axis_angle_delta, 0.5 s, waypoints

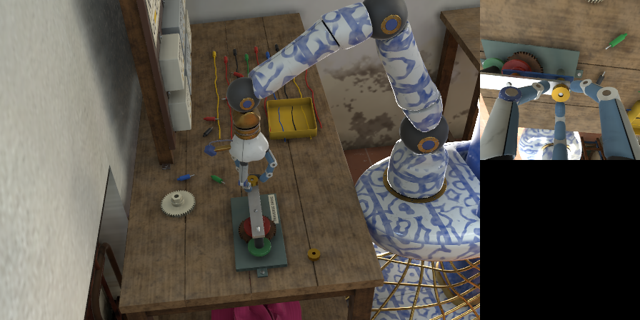R 483 -13 111, 0 0 -100, -50 -87 0, 38, tips 0 -27 147, 23 14 146, -23 14 146. Base. Camera 605 931 1037, -8 -74 -67, -98 18 -8

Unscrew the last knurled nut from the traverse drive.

position: -0.1 0.0 0.0; rotation: 0.00 0.00 -1.00 43.9; gripper: 2.4; thumb: 0.0 0.8 0.0; index: -0.6 -0.3 0.0; middle: 0.5 -0.3 0.0
base: 0.0 0.0 0.0
